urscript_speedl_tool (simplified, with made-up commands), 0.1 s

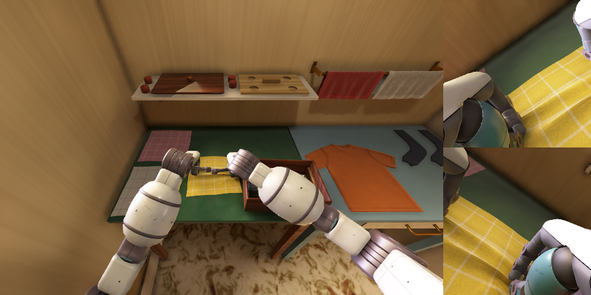R 53 663 471, 1 100 2, 0 -2 100, 0, tips 22 54 150, 30 70 153, 6 67 152. L -125 664 481, -1 100 2, 0 2 -100, 0, tips 21 -55 150, 29 -68 153, 6 -65 152. Base. Head 0 46. Camera 683, 0 72 70, 100 0 0

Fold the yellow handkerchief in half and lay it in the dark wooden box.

right: speedl(in_tool([0.000, 0.000, -0.006, 0.00, 0.00, 0.00]), a=5)
right: rq_move(255)
right: set_thumb([0.000, 0.000, 0.000])
right: set_index([0.000, 0.000, 0.000])
right: set_middle([0.000, 0.000, 0.000])
left: speedl(in_tool([0.001, -0.002, -0.007, 0.00, 0.00, 0.00]), a=5)
left: rq_move(255)
left: set_thumb([-0.014, 0.105, 0.048])
left: set_index([0.002, -0.070, 0.035])
left: set_middle([-0.001, -0.019, 0.019])
set_base([0.000, 0.000, 0.00])
set_head([0.00, 0.00])
